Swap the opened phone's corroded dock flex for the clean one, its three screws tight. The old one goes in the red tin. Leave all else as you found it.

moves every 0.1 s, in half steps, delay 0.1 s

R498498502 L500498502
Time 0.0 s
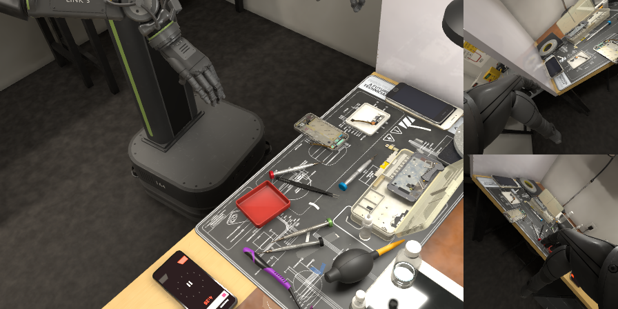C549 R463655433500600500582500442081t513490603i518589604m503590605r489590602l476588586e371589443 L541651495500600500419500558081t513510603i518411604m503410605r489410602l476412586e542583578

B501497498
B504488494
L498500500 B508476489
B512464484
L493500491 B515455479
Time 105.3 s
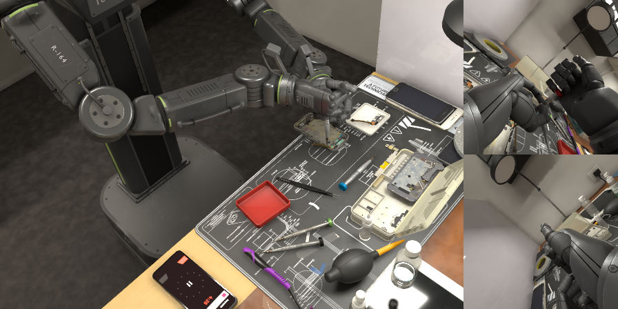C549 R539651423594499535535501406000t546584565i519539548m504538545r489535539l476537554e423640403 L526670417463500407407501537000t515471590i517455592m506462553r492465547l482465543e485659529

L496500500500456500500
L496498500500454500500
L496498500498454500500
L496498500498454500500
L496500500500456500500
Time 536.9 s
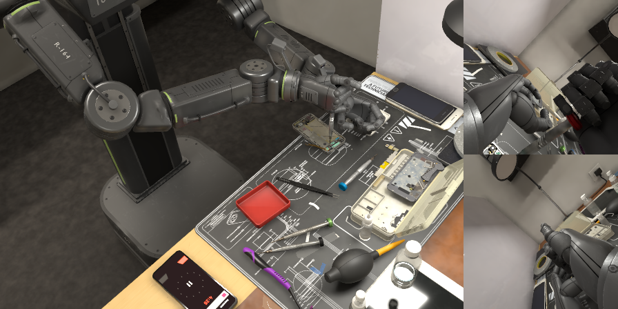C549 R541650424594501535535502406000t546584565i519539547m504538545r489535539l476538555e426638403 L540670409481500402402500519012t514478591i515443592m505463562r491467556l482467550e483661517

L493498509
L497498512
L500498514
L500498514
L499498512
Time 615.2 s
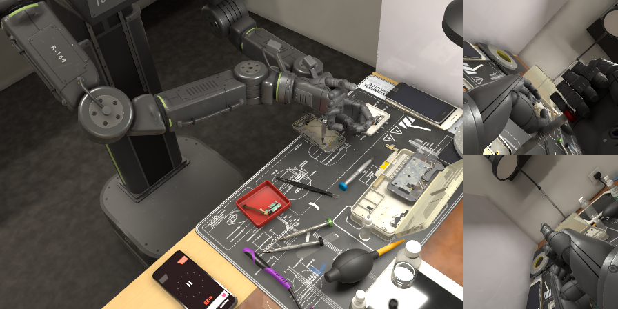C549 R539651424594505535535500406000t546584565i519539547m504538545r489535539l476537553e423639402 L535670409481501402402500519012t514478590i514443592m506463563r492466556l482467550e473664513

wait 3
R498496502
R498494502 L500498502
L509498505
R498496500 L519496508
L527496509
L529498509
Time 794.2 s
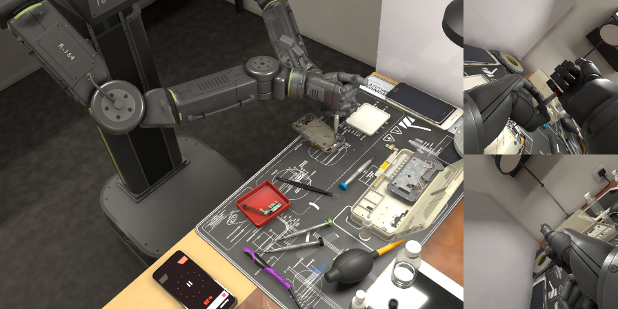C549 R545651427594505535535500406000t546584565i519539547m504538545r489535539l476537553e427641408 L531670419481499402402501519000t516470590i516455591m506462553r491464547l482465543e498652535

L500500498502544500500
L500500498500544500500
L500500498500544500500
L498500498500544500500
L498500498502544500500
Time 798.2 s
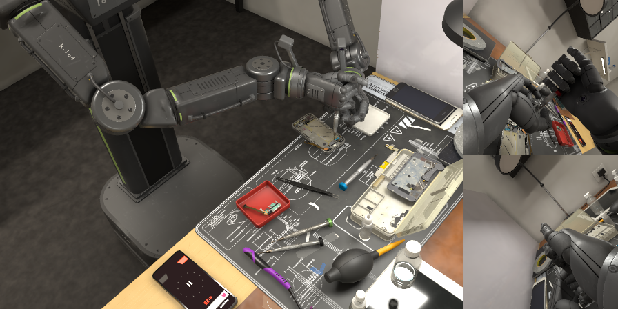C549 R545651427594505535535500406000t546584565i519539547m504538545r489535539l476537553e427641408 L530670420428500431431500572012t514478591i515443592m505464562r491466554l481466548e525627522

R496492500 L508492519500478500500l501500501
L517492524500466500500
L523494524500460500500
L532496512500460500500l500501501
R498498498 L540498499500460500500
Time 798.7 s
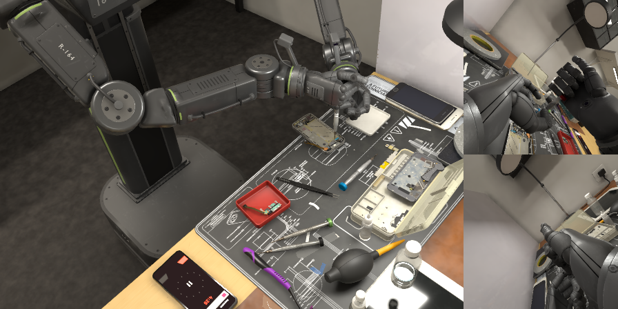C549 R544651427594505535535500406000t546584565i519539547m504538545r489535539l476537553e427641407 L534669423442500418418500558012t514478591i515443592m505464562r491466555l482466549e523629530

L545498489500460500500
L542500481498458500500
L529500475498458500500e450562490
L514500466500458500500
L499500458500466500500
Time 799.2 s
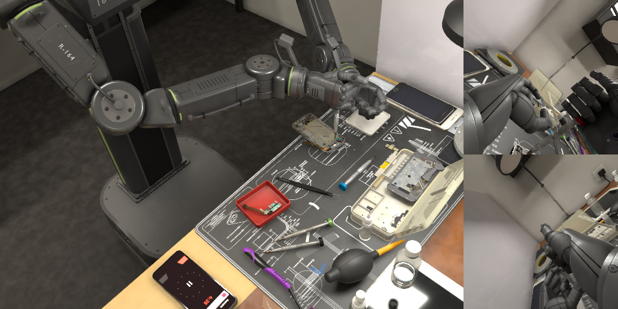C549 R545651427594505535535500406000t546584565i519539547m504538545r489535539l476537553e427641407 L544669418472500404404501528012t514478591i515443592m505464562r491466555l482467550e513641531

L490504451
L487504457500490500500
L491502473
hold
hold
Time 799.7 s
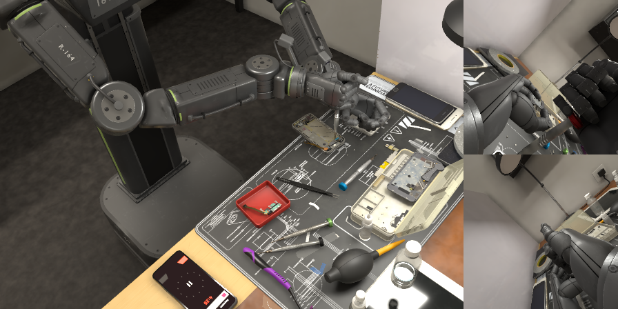C549 R545651426594505535535500406000t546584565i519539547m504538545r489535539l476537553e427641407 L543670411480500402402500520012t514478591i515443592m505464562r491466555l482467550e506649525

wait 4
L498498500
hold
hold
R498500500
hold
R498500500
hold
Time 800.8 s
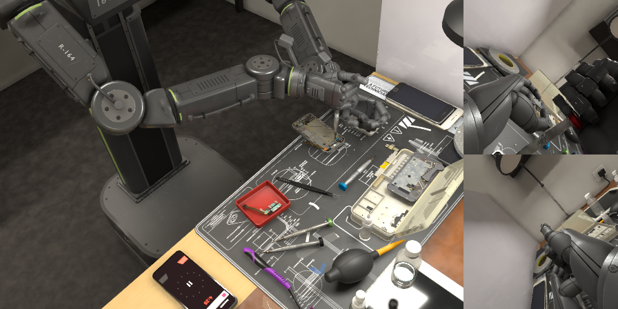C549 R545651427594505535535500406000t546584565i519539547m504538545r489535539l476537553e427641408 L543670411481500402402500519012t514478591i515443592m505464562r491466555l482467550e506649525

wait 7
R496500498
hold
hold
R496500500
hold
hold
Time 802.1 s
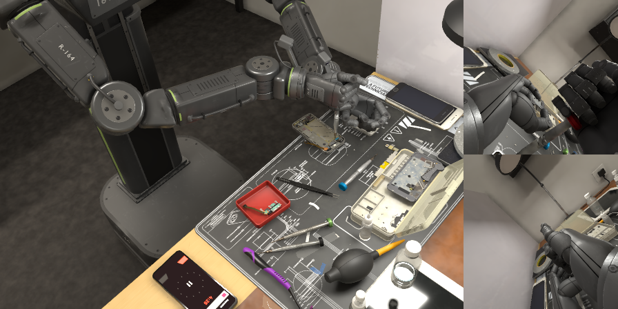C549 R544651426594505535535500406000t546584565i519539547m504538545r489535539l476537553e427641408 L543670411481500402402500519012t514478591i515443592m505464562r491466555l482467550e506649525

hold
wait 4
R498496500
R498494500
hold
hold
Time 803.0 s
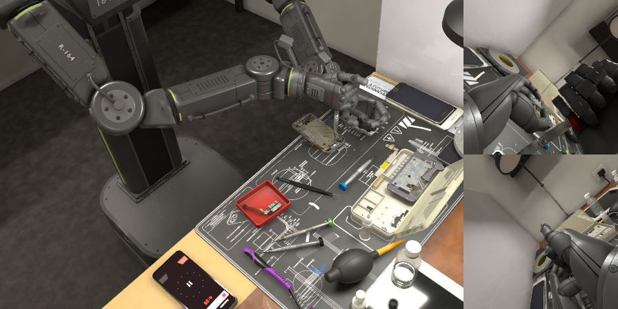C549 R544651426594505535535500406000t546584565i519539547m504538545r489535539l476537553e427641407 L543670411481500402402500519012t514478591i515443592m505464562r491466555l482467550e506649525

R498498500
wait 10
R496500500
hold
hold
hold
hold
hold
hold
hold
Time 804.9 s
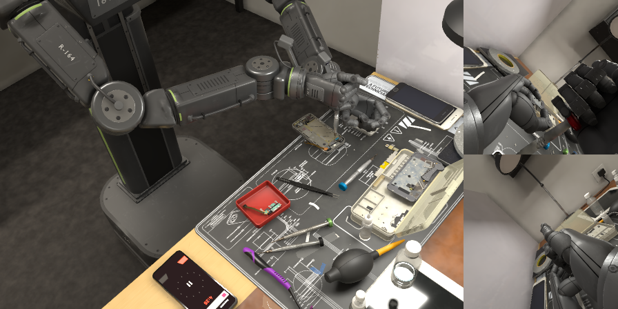C549 R544651427594505535535500406000t546584565i519539547m504538545r489535539l476537553e427641408 L543670411481500402402500519012t514478591i515443592m505464562r491466555l482467550e506649525

hold
hold
hold
hold
R498496500
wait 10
R496500498
hold
hold
hold
hold
hold
hold
hold
hold
hold
L497498510
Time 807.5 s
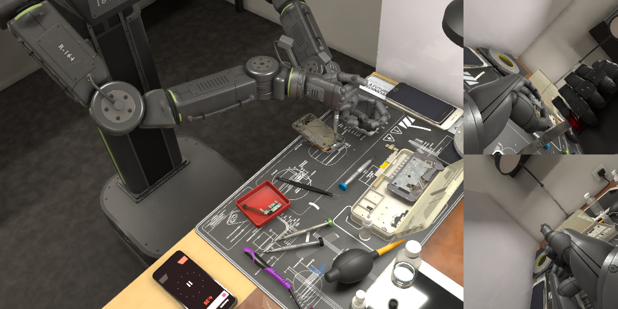C549 R544651426594505535535500406000t546584565i519539547m504538545r489535539l476537553e427641408 L543670411481500402402500519012t514478591i515443592m505464562r491466555l482467550e506649525

R498498502 L496498521
L497498529
L495496531
L493496523
L489496513
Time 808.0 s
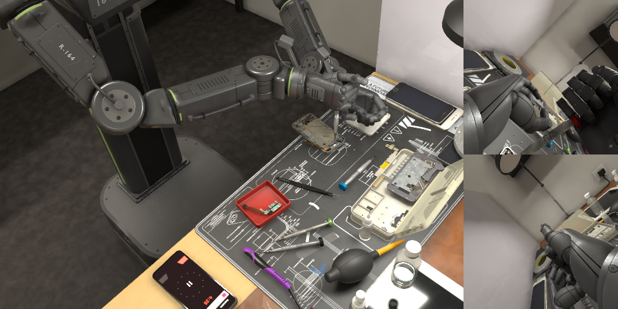C549 R545651427594505535535500406000t546584565i519539547m504538545r489535539l476537553e427641408 L543670416481500402402500519012t514478591i515443592m505464562r491466555l482467550e506648530

L490498499
L493498493
L495498489
L494498487
L494498487t500501500
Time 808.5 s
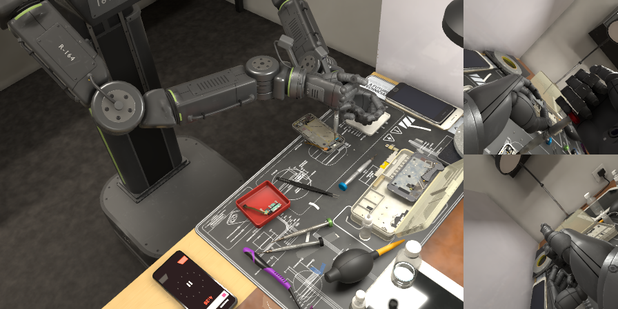C549 R545651427594505535535500406000t546584565i519539547m504538545r489535539l476537553e427641408 L542670415481500402402500519011t515477591i515443592m505464562r491466555l482467550e506648530

L494500487
L495500489
L495500489t499502500
L494500487
L496500486
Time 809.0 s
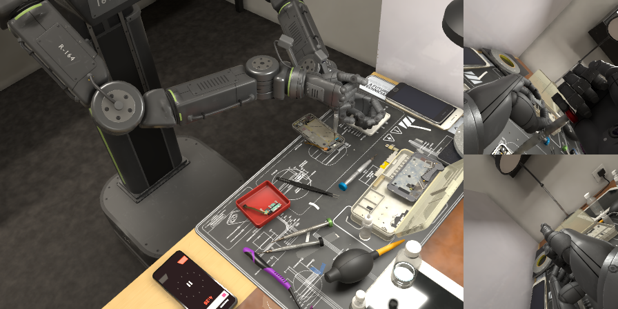C549 R544651427594505534535500406000t546584565i519539547m504538545r489535539l476537553e427641408 L541670413480500402402500520012t514478590i515443592m505464562r491466555l482467550e505649527

L503498490
L507498495t501500500
L508496497
Lt500499500
L502496500
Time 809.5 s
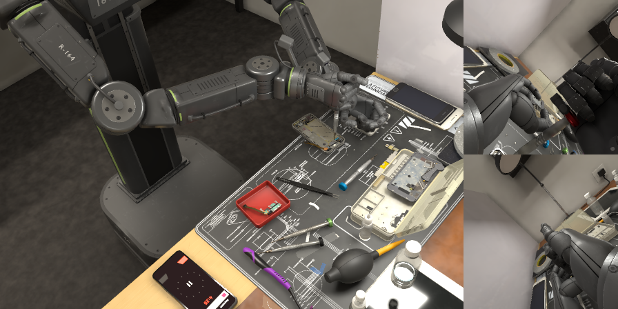C549 R545651427594505535535500406000t546584565i519539547m504538545r489535539l476537553e427641408 L542670411481500402402500519013t515478590i515443592m505464562r491466555l482467550e506649525

hold
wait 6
R498494500
hold
hold
hold
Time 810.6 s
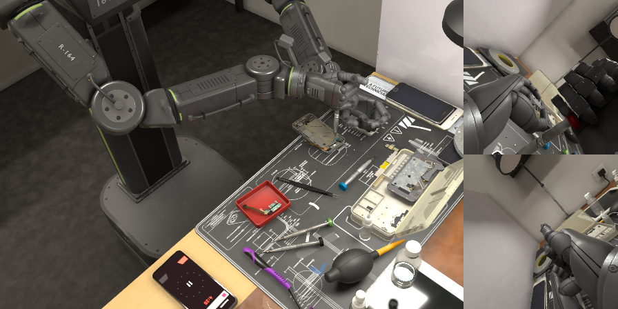C549 R545651427594505535535500406000t546584565i519539547m504538545r489535539l476537553e427641408 L543670411481500402402500519012t514478591i515443592m505464562r491466555l482467550e506649525

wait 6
R496498498
R496500498
hold
hold
hold
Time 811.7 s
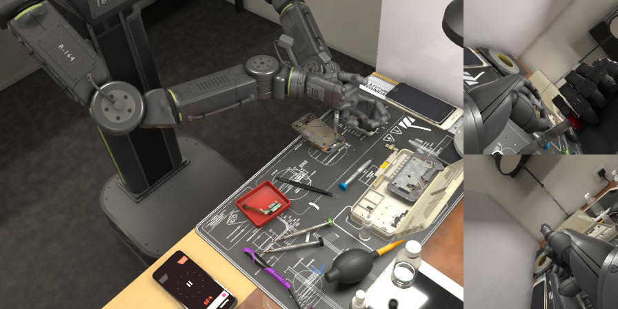C549 R544651426594505535535500406000t546584565i519539547m504538545r489535539l476537553e427641408 L543670411481500402402500519012t514478591i515443592m505464562r491466555l482467550e506649525

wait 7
R496500500
hold
hold
hold
hold
hold
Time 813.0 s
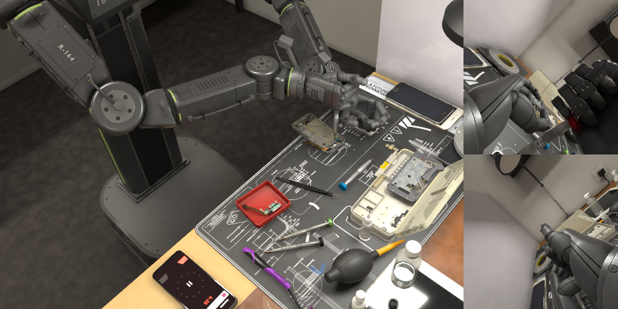C549 R544651427594505535535500406000t546584565i519539547m504538545r489535539l476537553e427641408 L543670411481500402402500519012t514478591i515443592m505464562r491466555l482467550e506649525

hold
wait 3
R498496500
hold
R498494500
hold
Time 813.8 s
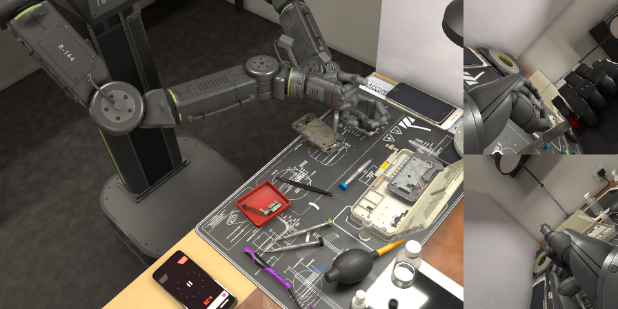C549 R544651426594505535535500406000t546584565i519539547m504538545r489535539l476537553e427641408 L543670411481500402402500519012t514478591i515443592m505464562r491466555l482467550e506649525

hold
R498500500
hold
hold
hold
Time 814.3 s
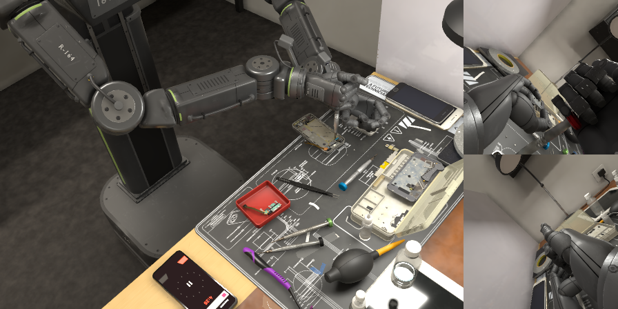C549 R545651427594505535535500406000t546584565i519539547m504538545r489535539l476537553e427641408 L543670411481500402402500519012t514478591i515443592m505464562r491466555l482467550e506649525

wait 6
R496498498
R496500498
hold
hold
hold
hold
hold
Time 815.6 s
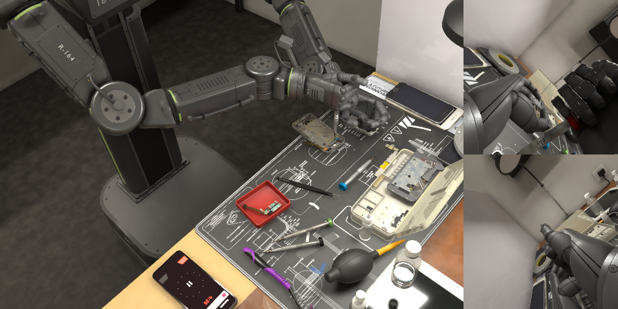C549 R544651426594505535535500406000t546584565i519539547m504538545r489535539l476537553e427641408 L543670411481500402402500519012t514478591i515443592m505464562r491466555l482467550e506649525

hold
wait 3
R498496500
R498494500
hold
hold
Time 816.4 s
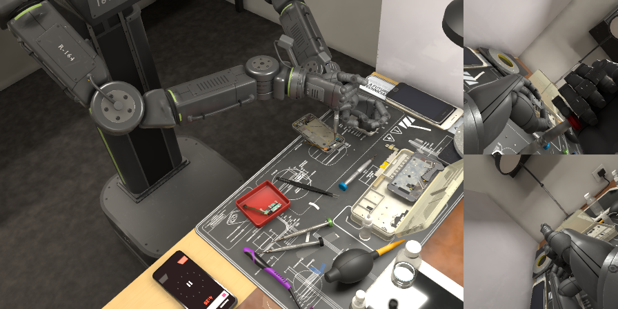C549 R544651426594505535535500406000t546584565i519539547m504538545r489535539l476537553e427641408 L543670411481500402402500519012t514478591i515443592m505464562r491466555l482467550e506649525

hold
R496498500
R496500500
hold
hold
hold
R498498500
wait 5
R498500500
hold
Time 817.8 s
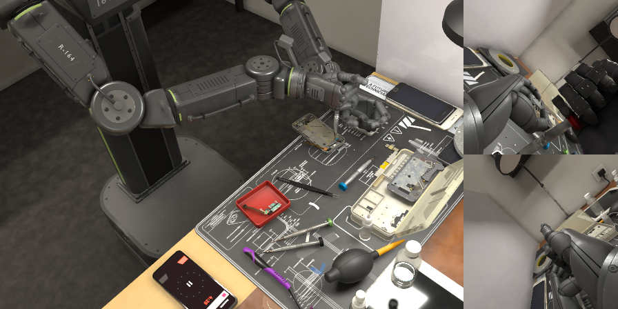C549 R544651426594505535535500406000t546584565i519539547m504538545r489535539l476537553e427641408 L543670411481500402402500519012t514478591i515443592m505464562r491466555l482467550e506649525

hold
hold
hold
R496498500
hold
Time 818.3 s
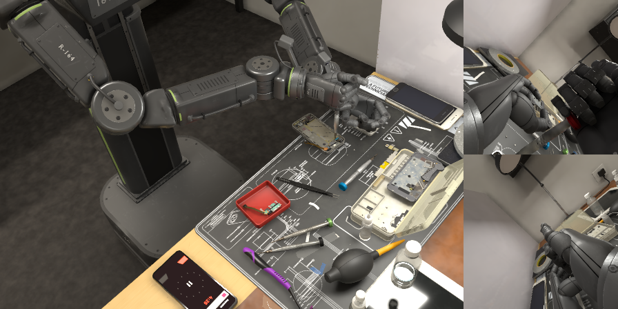C549 R545651426594505535535500406000t546584565i519539547m504538545r489535539l476537553e427641408 L543670411481500402402500519012t514478591i515443592m505464562r491466555l482467550e506649525

hold
hold
hold
hold
R498496500
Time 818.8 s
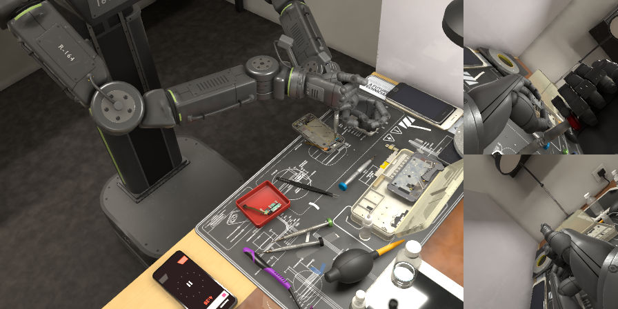C549 R544651426594505535535500406000t546584565i519539547m504538545r489535539l476537553e427641408 L543670411481500402402500519012t514478591i515443592m505464562r491466555l482467550e506649525

R498494500
hold
hold
R496500500
hold
hold
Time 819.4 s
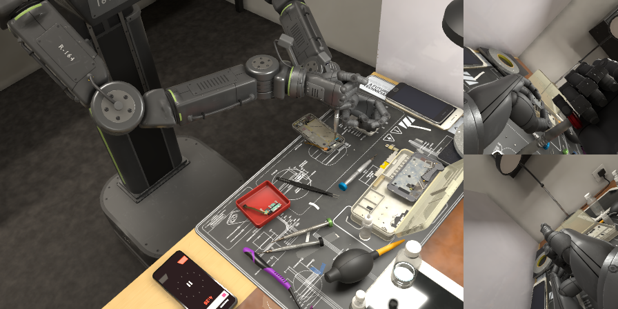C549 R545651427594505535535500406000t546584565i519539547m504538545r489535539l476537553e427641408 L543670411481500402402500519012t514478591i515443592m505464562r491466555l482467550e506649525

hold
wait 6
R498500498
R500502498
hold
R498498500
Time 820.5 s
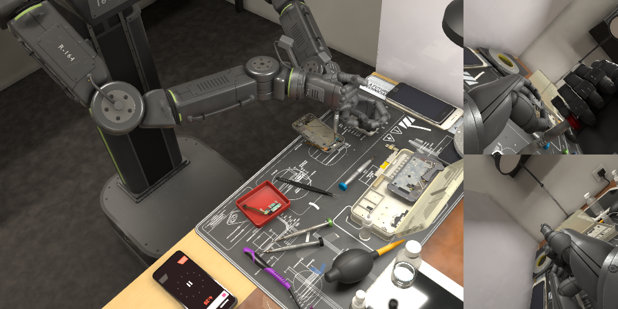C549 R545651426594505535535500406000t546584565i519539547m504538545r489535539l476537553e427641408 L543670411481500402402500519012t514478591i515443592m505464562r491466555l482467550e506649525

R496498502
hold
hold
hold
hold
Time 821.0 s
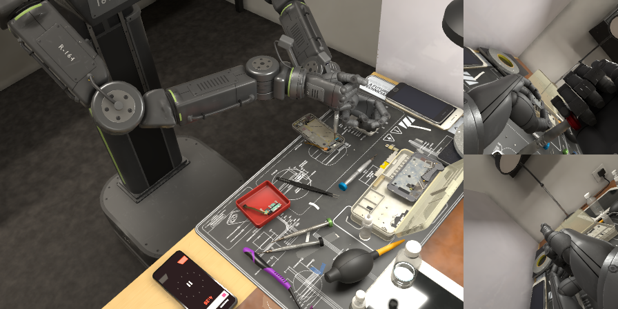C549 R545651427594505535535500406000t546584565i519539547m504538545r489535539l476537553e427641408 L543670411481500402402500519012t514478591i515443592m505464562r491466555l482467550e506649525

hold
hold
hold
hold
hold
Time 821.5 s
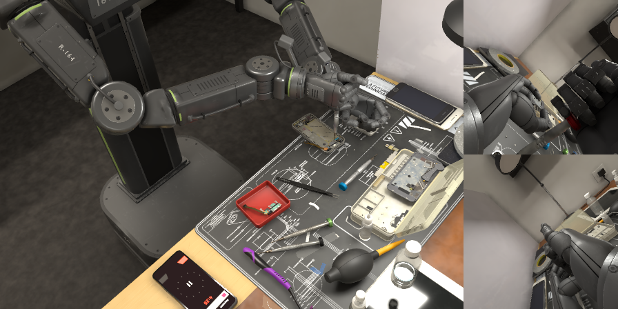C549 R545651427594505535535500406000t546584565i519539547m504538545r489535539l476537553e427641408 L543670411481500402402500519012t514478591i515443592m505464562r491466555l482467550e506649525

hold
hold
hold
hold
hold
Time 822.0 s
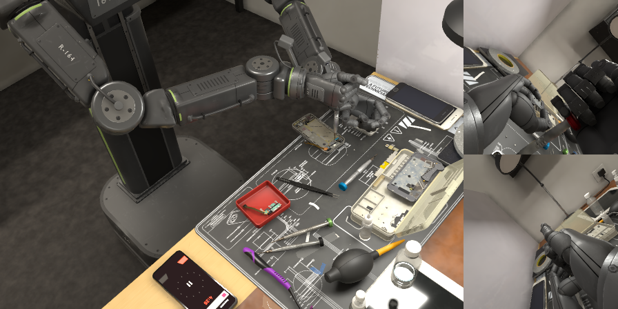C549 R545651427594505535535500406000t546584565i519539547m504538545r489535539l476537553e427641408 L543670411481500402402500519012t514478591i515443592m505464562r491466555l482467550e506649525

hold
hold
R498496498
R498494498
hold
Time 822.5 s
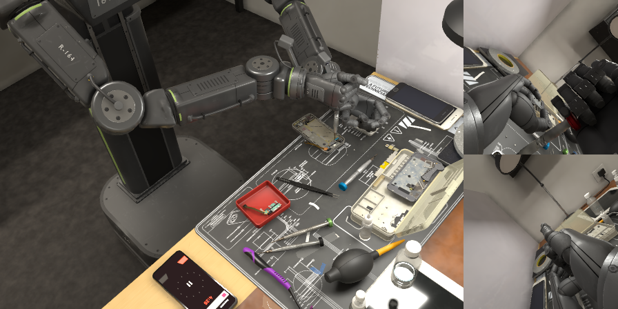C549 R545651426594505535535500406000t546584565i519539547m504538545r489535539l476537553e427641408 L543670411481500402402500519012t514478591i515443592m505464562r491466555l482467550e506649525

R496494500
R496498500
hold
hold
hold
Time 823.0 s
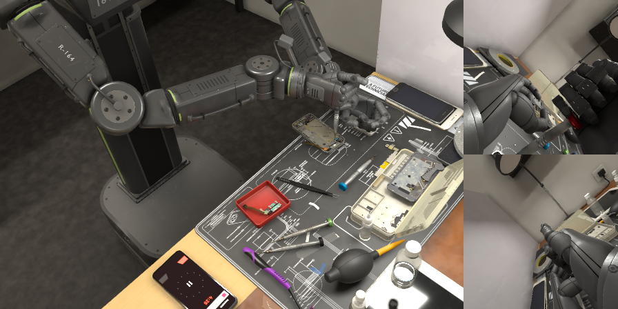C549 R544651426594505535535500406000t546584565i519539547m504538545r489535539l476537553e427641408 L543670411481500402402500519012t514478591i515443592m505464562r491466555l482467550e506649525

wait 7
R498500502
R498502502
hold
hold
R496498498
hold
hold
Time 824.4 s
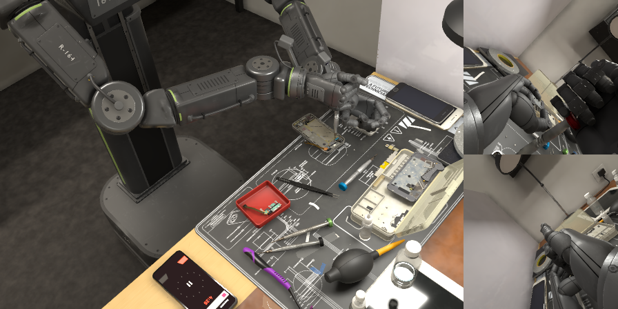C549 R545651427594505535535500406000t546584565i519539547m504538545r489535539l476537553e427641408 L543670411481500402402500519012t514478591i515443592m505464562r491466555l482467550e506649525

hold
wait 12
R498500500
hold
hold
hold
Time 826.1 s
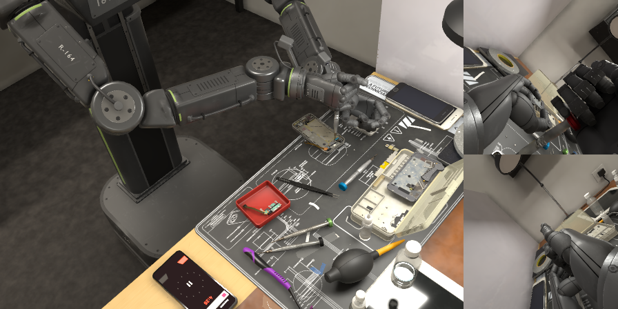C549 R545651426594505535535500406000t546584565i519539547m504538545r489535539l476537553e427641408 L543670411481500402402500519012t514478591i515443592m505464562r491466555l482467550e506649525

hold
hold
hold
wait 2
L502498520
L507496540500498500500
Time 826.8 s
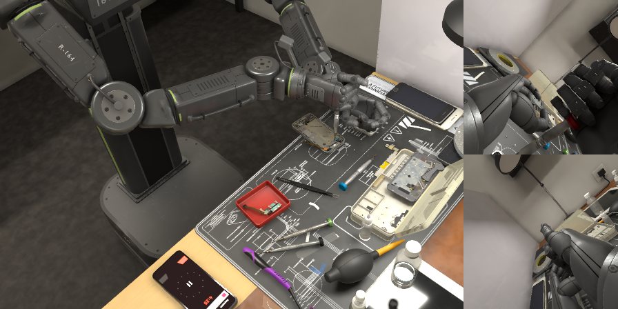C549 R545651426594505535535500406000t546584565i519539547m504538545r489535539l476537553e427641408 L543670411481500402402500519012t514478591i515443592m505464562r491466555l482467550e506649525

L505496560500492500500
L498496567500486500500e476504555
L479498559500480500500e458518551
L459498545498478500500e444526539
L440498525498476500500e434534524
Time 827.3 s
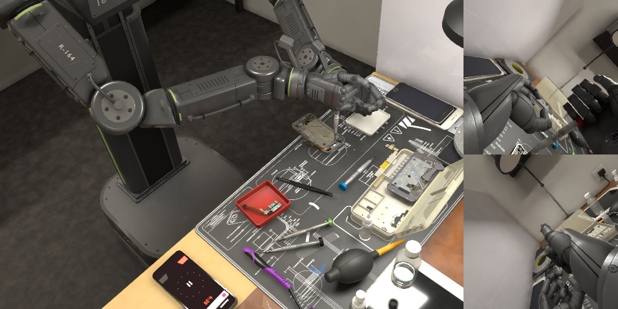C549 R545651427594505535535500406000t546584565i519539547m504538545r489535539l476537553e427641408 L543669423489500401401500511012t514478591i515443592m505464562r491466555l482467550e503649535

L433498512498476500500
L441498495500476500500
L456498483500478500500
L475498473500482500500
L489498471500488500500
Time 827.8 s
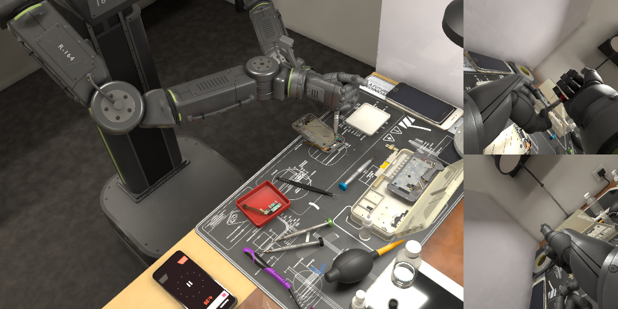C549 R544651426594505535535500406000t546584565i519539547m504538545r489535539l476537553e427641408 L532669424506500400400500494012t514478591i515443592m505464562r491466555l482467550e490656537

L497498478
L502498486
hold
hold
hold
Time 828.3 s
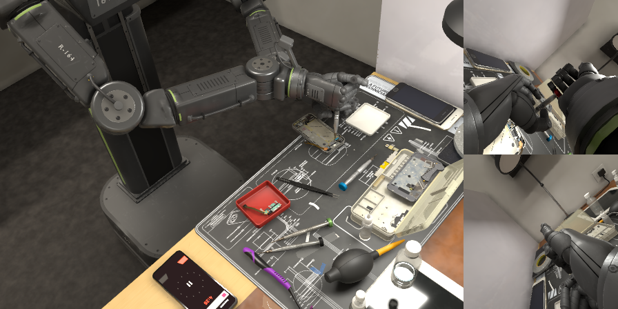C549 R545651426594505535535500406000t546584565i519539547m504538545r489535539l476537553e427641408 L532669420510500401401500490012t514478591i515443592m505464562r491466555l482467550e487658531

hold
hold
hold
Lt500496500i500505500
hold
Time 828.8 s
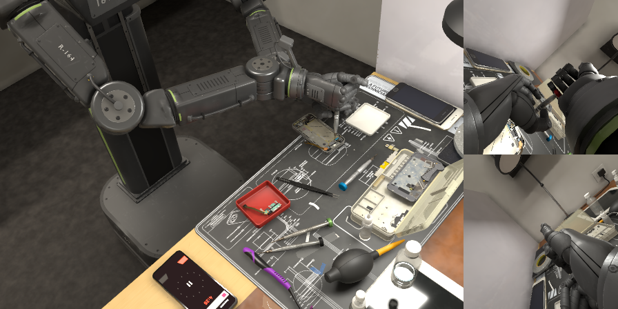C549 R545651426594505535535500406000t546584565i519539547m504538545r489535539l476537553e427641408 L532669420510500401401500490012t514478591i515443592m505464562r491466555l482467550e488658531

Li500505500
Lt501497500i501505500
Li501505500
Li501506500
Lt500498500i500506500
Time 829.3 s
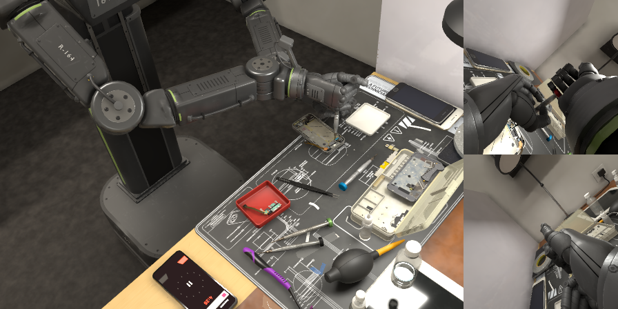C549 R545651426594505535535500406000t546584565i519539547m504538545r489535539l476537553e427641408 L532669420510500401401500490002t515473591i516452592m505464562r491466555l482467550e488658531

Lt500503500i501505500
Lt500500499i500501499
Lt500497498i500503497m500500499r500500499l501500499
Lt501494497i501505496m500500497r500500497l501500498
Lt500494497
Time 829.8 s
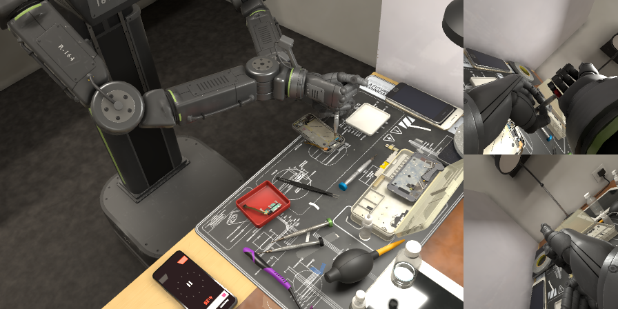C549 R544651426594505535535500406000t546584565i519539547m504538545r489535539l476537553e427641408 L532669420510500401401500490000t515472590i516455591m505464562r491466555l482467549e488658531

Lt500494498i501506497m500500497l501500498
L498500500m500500497r500500498l501500498
Li501507497r500500498
Lt501494498m500500497r500500498l500500498
L498500498r500500498l500500498
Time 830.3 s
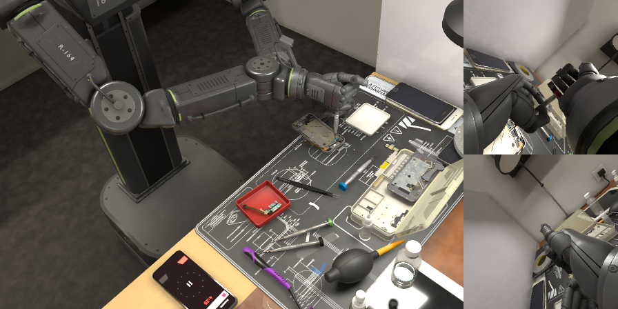C549 R544651426594505535535500406000t546584565i519539547m504538545r489535539l476537553e427641408 L532669420510500401401500490000t515472590i516455592m505463557r492466551l483467546e488658531

L498500498
Lm500500498r500500498l500499498
hold
L498500498
Lm500499499r500499499l500499499
